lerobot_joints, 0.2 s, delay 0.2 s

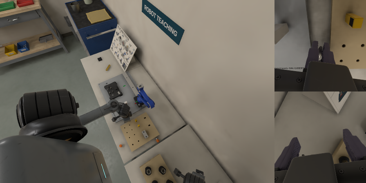R joints 13 40 -56 120 17 -103 90, 395 -228 974, 33 -38 -86, -77 -64 0, 94. L joints -28 12 10 103 -49 -70 32, 231 308 786, 1 0 -100, -21 -98 0, 11. Torso joints 577. Base. Head 61 61. Camera 191 57 1692, 23 42 -88, 88 -48 0
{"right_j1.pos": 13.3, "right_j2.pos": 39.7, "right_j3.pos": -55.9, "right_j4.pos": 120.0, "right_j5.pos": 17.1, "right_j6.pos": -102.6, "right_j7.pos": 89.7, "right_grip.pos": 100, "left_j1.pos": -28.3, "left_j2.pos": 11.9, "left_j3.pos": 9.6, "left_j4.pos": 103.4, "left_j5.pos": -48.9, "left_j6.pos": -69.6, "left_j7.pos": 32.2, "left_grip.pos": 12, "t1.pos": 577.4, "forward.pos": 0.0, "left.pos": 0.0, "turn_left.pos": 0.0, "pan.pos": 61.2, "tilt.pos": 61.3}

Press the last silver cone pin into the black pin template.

{"right_j1.pos": 13.2, "right_j2.pos": 39.7, "right_j3.pos": -55.9, "right_j4.pos": 120.0, "right_j5.pos": 17.1, "right_j6.pos": -102.6, "right_j7.pos": 89.7, "right_grip.pos": 100, "left_j1.pos": -28.2, "left_j2.pos": 11.1, "left_j3.pos": 10.5, "left_j4.pos": 104.0, "left_j5.pos": -50.4, "left_j6.pos": -70.6, "left_j7.pos": 32.6, "left_grip.pos": 0, "t1.pos": 577.4, "forward.pos": 0.0, "left.pos": 0.1, "turn_left.pos": 0.0, "pan.pos": 61.2, "tilt.pos": 61.3}
